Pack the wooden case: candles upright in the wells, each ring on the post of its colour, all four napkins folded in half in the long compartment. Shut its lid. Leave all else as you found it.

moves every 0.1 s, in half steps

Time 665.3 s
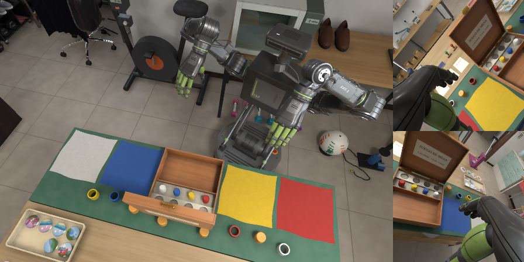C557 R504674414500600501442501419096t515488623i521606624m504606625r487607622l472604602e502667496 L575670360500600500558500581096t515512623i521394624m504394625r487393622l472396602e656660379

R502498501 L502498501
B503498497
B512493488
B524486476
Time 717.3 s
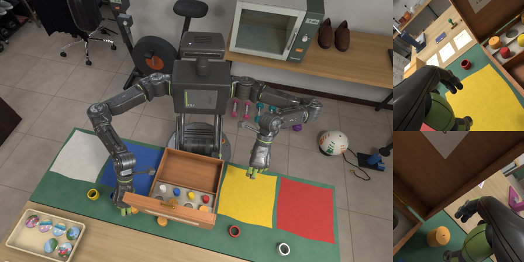C557 R437754320491600501494500400062t515509624i524585625m506585625r490540566l479539559e399713408 L564729351498600499526502597051t515486624i523420626m506420625r490459566l479461560e633707412

R501494503 L498500503
hold
L499498502
R499498502
hold
R499510502t500504500i500498500m500498500
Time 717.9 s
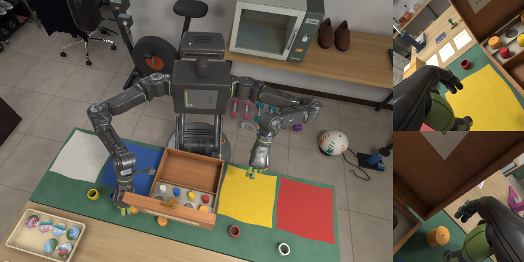C557 R437753320491600501494500400062t515509624i524585625m506585625r490540566l479539559e399712408 L563729351498600499526502597051t515486624i523420626m506420625r490459566l479461560e633707412

R498528499t500514499i499493500m500493499r500500498l500500499
R499542497t500506500i500497500m500497500r500500499l500499500
R501548498t501516498i500491499m500491499r500500498l500500498
R501546498t500494500i500502500m500501500r500500501l500500501
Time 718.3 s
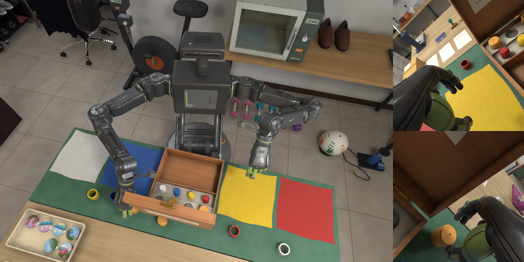C557 R437761320491600501494500400046t515519624i524579625m506580625r490540565l479539559e399716408 L563729351498600499526502597051t515486624i523420626m506420625r490459566l479461560e633707412

R503540499
R502530501t500490501
R502512501
Rt500499500
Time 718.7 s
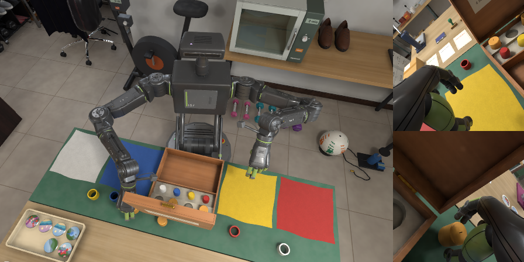C557 R437768319491600501494500400055t515511624i523582625m506581625r490540566l479539560e399719407 L563729350498600499526502597051t515486624i523420626m506420625r490459566l479461560e633707412

hold
hold
Rt500506500i500495500m500496500
hold
Ri500495500m500496500
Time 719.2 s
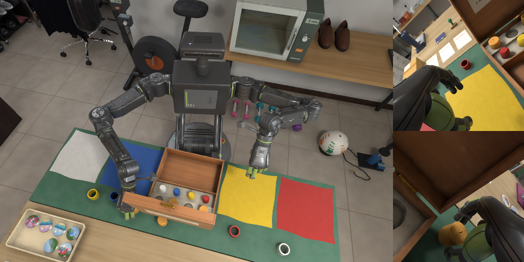C557 R437768320491600501494500400048t515516624i523578625m506579625r490540566l479539560e399719407 L563729351498600499526502597051t515486624i523420626m506420625r490459566l479461560e633707412

Rt500504500i500495500m500496500
Rt500504500i500495500m500496501
Ri500495500m500496501
R499498502t500504500i500495500m500495500
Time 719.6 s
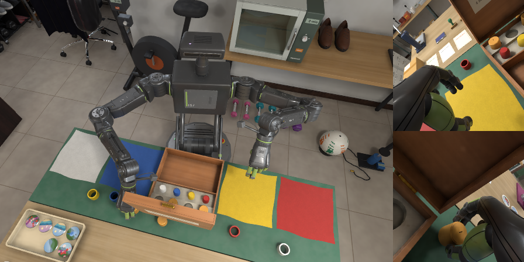C557 R437768320491600501494500400039t515520624i523573625m506574626r490540566l479539560e399719407 L563729351498600499526502597051t515486624i523420626m506420625r490459566l479461560e633707412

Rt500504500i500495500m500494500
Rt500499500i501500500m500494500
Rm500495500
Rt500506499i500497499m500499499
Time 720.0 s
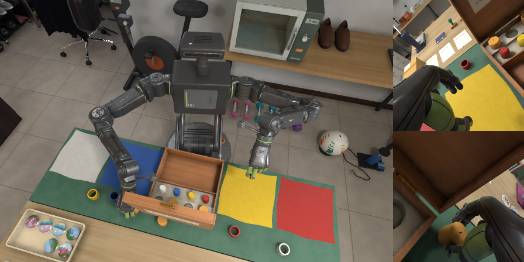C557 R437768320491600501494500400036t515518625i524571626m506568626r490540566l479539560e399719407 L563729351498600499526502597051t515486624i523420626m506420625r490459566l479461560e633707412

Rt501514498i499493499m500497498r500500497l500500498
Ri499494499m500498498l501500497
Rt501513498i499494499m500495498r500500497
Rr500500497l501501497
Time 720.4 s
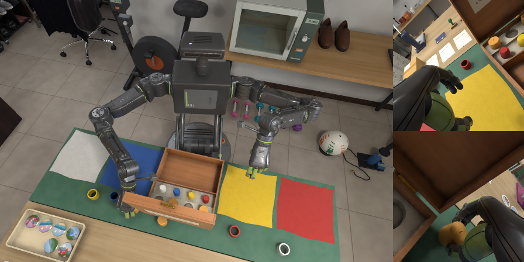C557 R437768320491600501494500400033t515521625i524570625m506569625r490540563l479539557e399719407 L563729351498600499526502597051t515486624i523420626m506420625r490459566l479461560e633707412

Rt501513497i499493498r500500497
Rm500494498r500500497l500500498
Rr500500497l500500498
Rt501514497l500500498
R500488504i499492499r500501497l500501498
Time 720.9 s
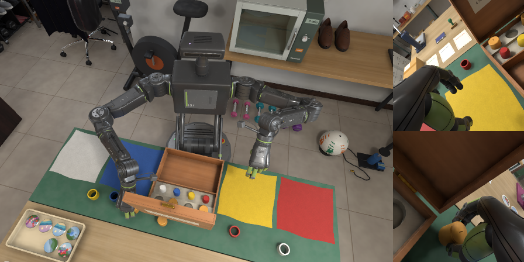C557 R437768320491600501494500400033t515522624i524570625m506569625r491540559l479540554e399719407 L563729351498600499526502597051t515486624i523420626m506420625r490459566l479461560e633707412

R499472509l500501498e498482503
R500454516t501515497m500493498r499501498
R502442524500498500500r499501499l500501499
R508440537500492500500i499491498
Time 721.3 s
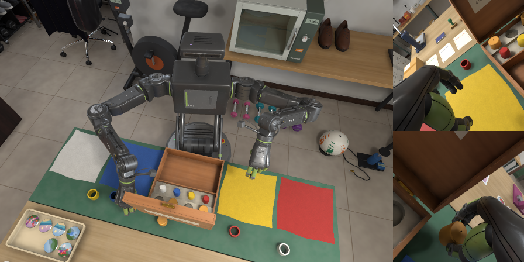C557 R437760322491600501494500400033t515522624i524570626m506569625r490541557l479541552e397715409 L563729351498600499526502597051t515486624i523420626m506420625r490459566l479461560e633707412

R514442553500484500500t501516497r500502499l500501499
R522444565500478500500
R525446567500476500500t501517496
R531456554500476500500m500492498
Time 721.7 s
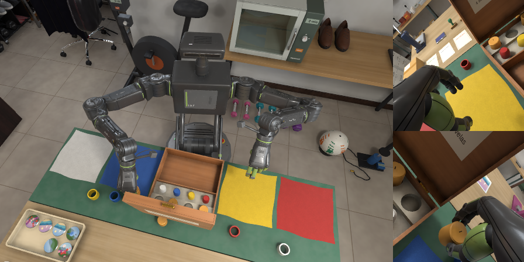C557 R441748335491600499509500400033t515522624i524570626m506569625r490543556l478542551e392712416 L563729351498600499526502597051t515486624i523420626m506420625r490459566l479461560e633707412

R541470532503474499500
R554482512503470499500e511486486
R558488500500470500500
R560492497500470500500
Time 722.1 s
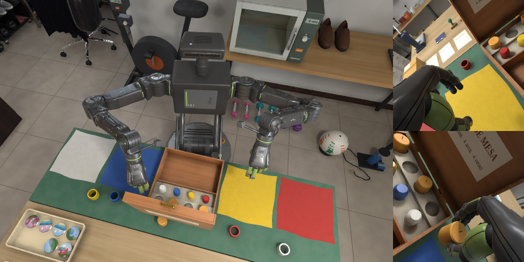C557 R451743339491600497529500404033t515522624i524570626m506569625r490543556l478542551e393709415 L563729350498600499526502597051t515486624i523420626m506420625r490459566l479461560e633707411

R560494497500470500500
R560492494500470500500
R559492496500470500500
R559492496499470497500
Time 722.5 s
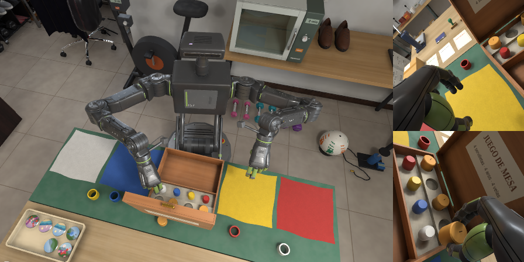C557 R464742337492600496550501413033t515522624i524570626m506569625r490543556l478542551e399709408 L563729351498600499526502597051t515486624i523420626m506420625r490459566l479461560e633707412

R560492497498468499500
R560494490500470500500
R562498479500470500500e544494459
R562500467500470500500
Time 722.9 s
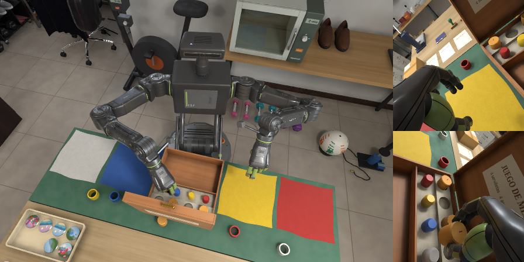C557 R478742334494600495568500427033t515522624i524570626m506569625r490543556l478542551e406709401 L563729351498600499526502597051t515486624i523420626m506420625r490459566l479461560e633707412

R563500461498470499500
R563502459498470499500
R562502460500470500500
R552508464500474500500
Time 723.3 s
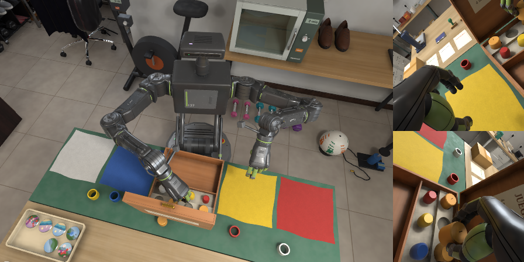C557 R492743325495600494583501444033t515522624i524570626m506569625r490543556l478542551e419710391 L563729351498600499526502597051t515486624i523420626m506420625r490459566l479461560e633707412

R539520467498482499500
R521532473498490499500
R509538482498494499500
R501538491
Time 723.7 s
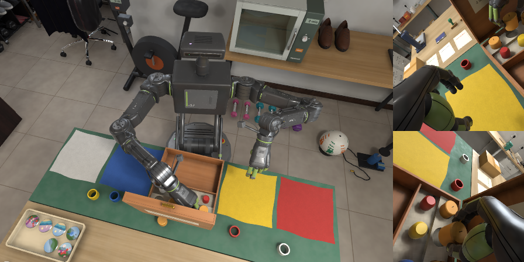C557 R498749319496600493588500453033t515522624i524570626m506569625r490543556l478542551e427715387 L564729351498600499526502597051t515486624i523420626m506420625r490459566l479461560e633707412

R498532496
R497522501
R498508503
hold
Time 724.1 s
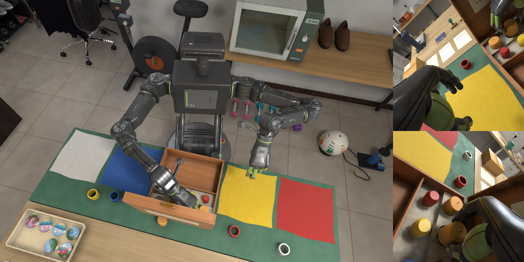C557 R498755319496600492588500453033t515522624i524570626m506569625r490543556l478542551e427717387 L564729351498600499526502597051t515486624i523420626m506420625r490459566l479461560e633707412

hold
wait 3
R496498502t503517496i498490497
hold
hold
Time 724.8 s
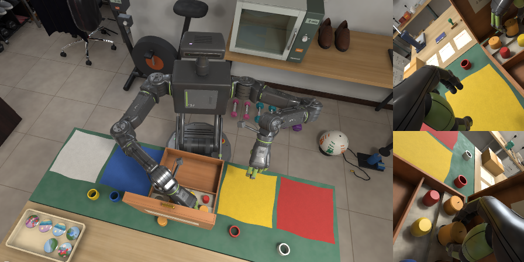C557 R497755319496600492588500453033t516522624i524570625m506569625r490543556l478542551e427718387 L564729351498600499526502597051t515486624i523420626m506420625r490459566l479461560e633707412

hold
R503500499
R505504499e505496499
R503504499t500517496
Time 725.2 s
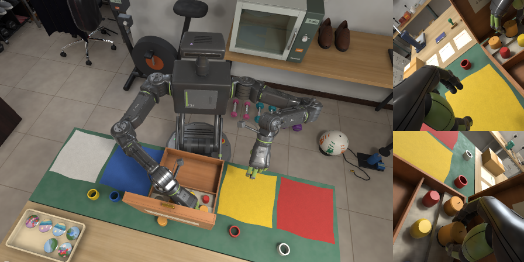C557 R498756318496600492588500453033t517522624i524570625m506569625r490543556l478542551e427717387 L564729351498600499526502597051t515486624i523420626m506420625r490459566l479461560e633707412

R499502502
R499504502
R499508502
R499508502
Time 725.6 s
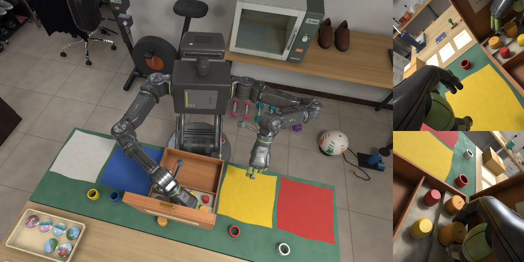C557 R498757318496600492588500453033t516522624i524570625m506569625r490543556l478542551e427718387 L564729351498600499526502597051t515486624i523420626m506420625r490459566l479461560e633707412

R498508503
R498508503
R499506502
hold
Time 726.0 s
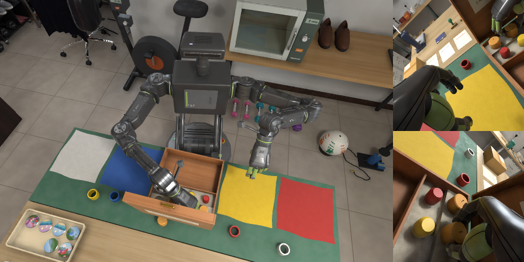C557 R498759318496600492588500453033t516522624i524570625m506569625r490543556l478542551e427719387 L564729351498600499526502597051t515486624i523420626m506420625r490459566l479461560e633707412

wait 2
Rt500509498i500495499m500496498
Rt499500500i500499500m500499500
Rt500498500i500502500m500502500
Rt500496500i500505500m500504500
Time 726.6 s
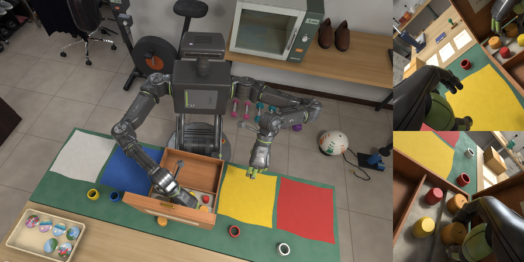C557 R498759318496600492588500453036t515519625i524570625m506569626r490543556l478542551e427719387 L564729351498600499526502597051t515486624i523420626m506420625r490459566l479461560e633707412

Rt500495500i500507500m500509500r500499502l500499501
Rr500497503l501497503
Rt500499500m500504500r500499505l500499504
Rr500499503l500499503
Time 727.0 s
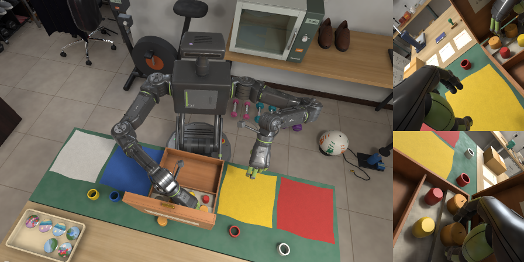C557 R498759318496600492588500453047t515515625i524577625m506578626r490541559l478540553e427719387 L564729351498600499526502597051t515486624i523420626m506420625r490459566l479461560e633707412

Rr500499506l500499506
Rr500499505
Rr500500504
Rl501500501
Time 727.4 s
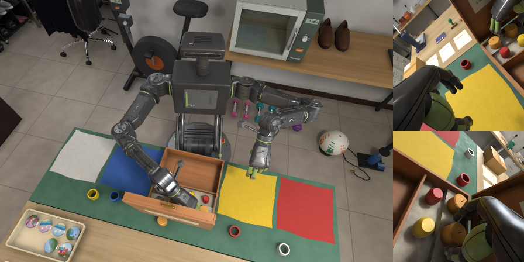C557 R498759318496600492588500453046t515516624i524577625m506578625r490540565l478539559e427719387 L564729351498600499526502597051t515486624i523420626m506420625r490459566l479461560e633707412

Rr500500501
R498490503
R498472503
R497456505
R495446509
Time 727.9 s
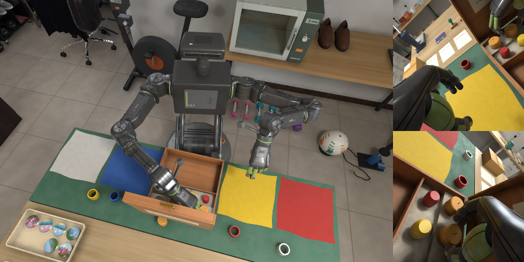C557 R498754319496600492588500453046t515516624i524577625m506578625r490540566l479539559e427717387 L564729351498600499526502597051t515486624i523420626m506420625r490459566l479461560e633707412

R481450519501500498500
R461464537503498495500
R443474552502498492500e431496537
R432474557503500490500
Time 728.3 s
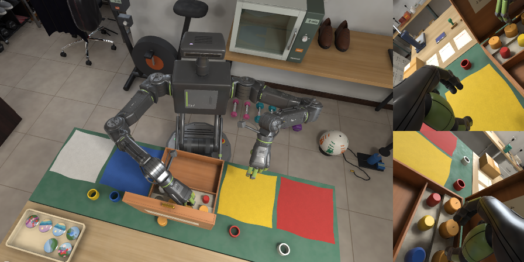C557 R491746326499600493589497454046t515516624i524577625m506578625r490540566l479539559e418714391 L564729351498600499526502597051t515486624i523420626m506420625r490459566l479461560e633707412

R426478553505500491500
R418488542505498491500
R411494530505498491500
R405498522506500490500
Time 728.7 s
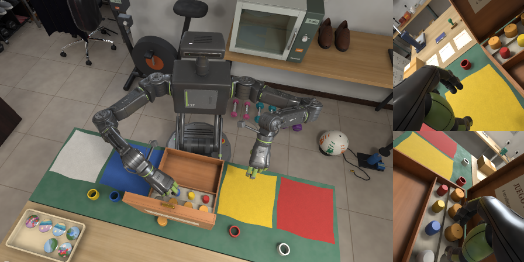C557 R474743335506600496588493454046t515516624i524577625m506578625r490540566l479539559e404717402 L563729351498600499526502597051t515486624i523420626m506420625r490459566l479461560e633707412

R406498520506500490500e455512547
R406498520505500491500e459508545
R407498518505500491500e464506544
R407502518505500491500
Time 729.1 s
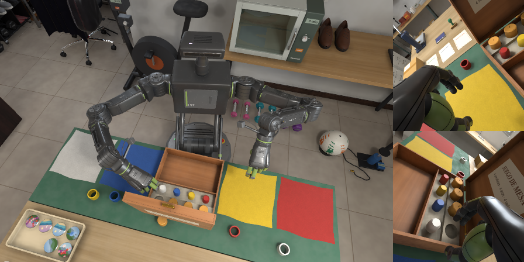C557 R454743338513599500588488453046t515516624i524577625m506578625r490540566l479539559e395719412 L563729351498600499526502597051t515486624i523420626m506420625r490459566l479461560e633707412

R407500507508500491500
R410504487511498490500
R416508472513496489500
R428508468513496489500
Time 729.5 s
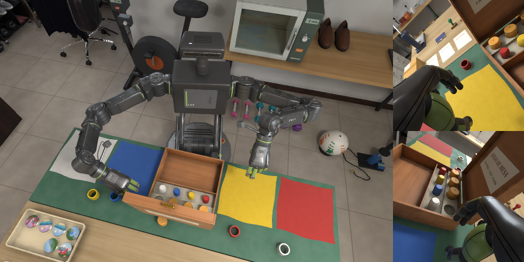C557 R434744337521597508587485453046t515516624i524577625m506577625r490540566l479539559e394720413 L563729351498600499526502597051t515486624i523420626m506420625r490459566l479461560e633707412

R440506471512498491500
R454504479509498494500
R471502487
R489498495502500501500
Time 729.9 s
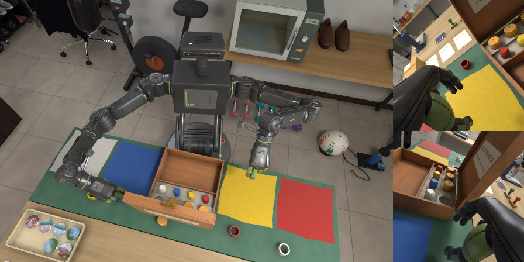C557 R424746332527595514587482454046t515516624i524577625m506577625r490540566l479539559e401719404 L563729351498600499526502597051t515486624i523420626m506420625r490459566l479461560e633707412

hold
R501498503
hold
hold
R498498503 B500500501
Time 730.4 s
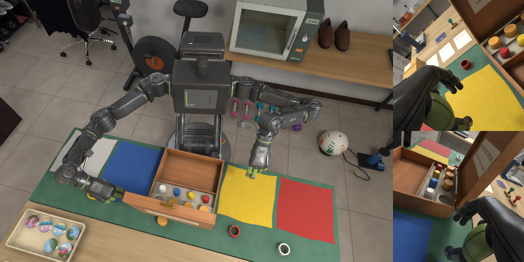C557 R424746332526595515587483453046t515516624i524577625m506577625r490540566l479539559e402719404 L563729351498600499526502597051t515486624i523420626m506420625r490459566l479461560e633707412

R495498504500502500500 B500500503
R493498508 B500499505
R492498509500502500500 B499499506
R488496512500502500500 B499499507
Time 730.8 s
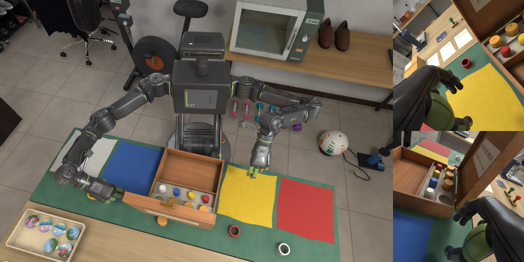C557 R424746332526595515587484453046t515516624i524577625m506577625r490540566l479539559e401719404 L564729351498600499525502597051t515486624i523420626m506420625r490459566l479461560e634707413

R486496512498504499500 B499499509
R484496514498504499500 B499498511
R482498515500504500500 B499498512
R479498515500506500500 B499498513
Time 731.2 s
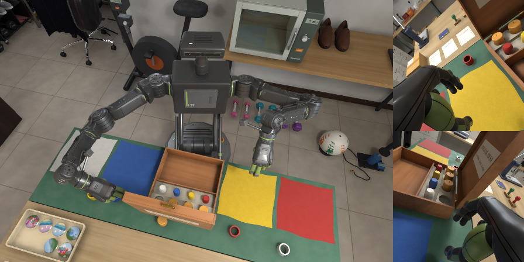C557 R424746332526595515587483454046t515516624i524577625m506577625r490540566l479539559e399720405 L567729354498600499522502598051t515486624i523420626m506420625r490459566l479461560e635707418

R478500517500506500500 B499498514
R476498520500506500500e478498524 B499498516
R475496522500506500500e477494526 B499498517
R473496521500508500500 B499498518
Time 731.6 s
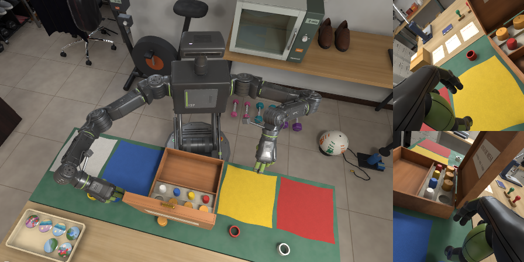C557 R424746332526595515587483454046t515516624i524577625m506577625r490540566l479539559e396720405 L572729357499600499517502599051t515486624i523420626m506420625r490459566l479461560e636707424

R472498523500508500500 B499497518
R469498523500508500500 B498497519
R467498524500508500500 B498497521
R467498527500508500500 B498497522
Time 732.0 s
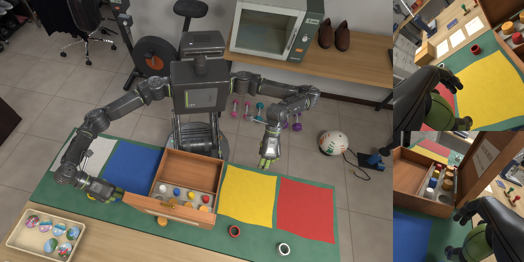C557 R424746332526595515587483453046t515516624i524577625m506577625r490540566l479539559e394720405 L577729361499600498511502599051t515486624i523420626m506420625r490459566l479461560e637707432

R466498529500508500500 B499497522
R465498528500508500500 B499497522
R465498528500510500500 B498497524
R465498528500510500500 B498497525
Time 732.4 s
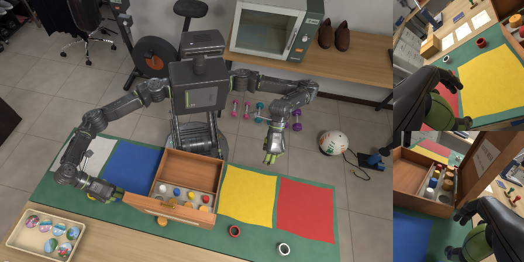C557 R424746331526595515587483453046t515516624i524577625m506577625r490540566l479539559e391721405 L583729366499600498504502600051t515486624i523420626m506420625r490459566l479461560e638707441

R462496531500510500500 B498496524
R461496530500510500500 B498496524
R461498530500510500500 B498496525
R462498528500510500500 B498497525
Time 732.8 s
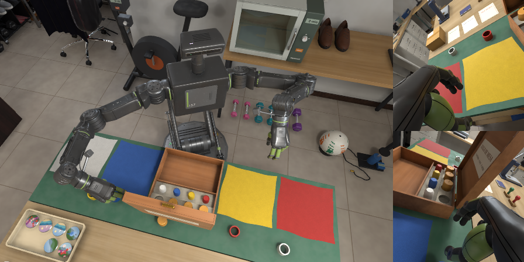C557 R424746332526595515587483453046t515516624i524577625m506577625r490540566l479539559e389720405 L588729373499600498497502600051t515486624i523420626m506420625r490459566l479461560e638707451

R463498529500508500500 B498497525
R463498529500508500500 B498497525
R463498529500510500500 B498496525
R462498528500510500500 B498496524
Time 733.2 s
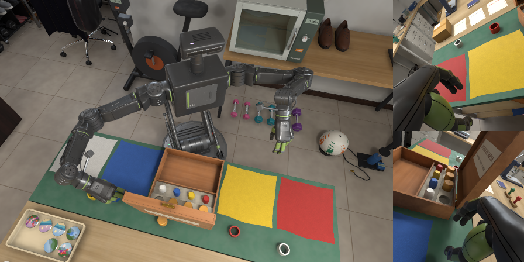C557 R424746331526595515587483454046t515516624i524577625m506577625r490540566l479539559e387720405 L594729379499600498489502599051t515486624i523420626m506420625r490459566l479461560e637707461

R462496528500510500500 B498497524
R465498528500510500500 B499497523
R467498527500508500500 B499497523
R467498524500508500500 B498497522
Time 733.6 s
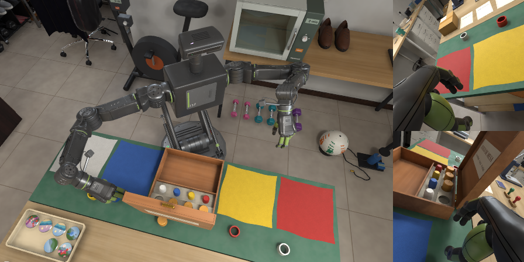C557 R424746331526595514587483454046t515516624i524577625m506577625r490540566l479539559e386718406 L599729386499600498482502598051t515486624i523420626m506420625r490459566l479461560e636707471

R467498524500508500500 B498497521
R467496527500508500500 B498497521
R471498525500508500500 B499497520
R473498521500508500500 B499497519
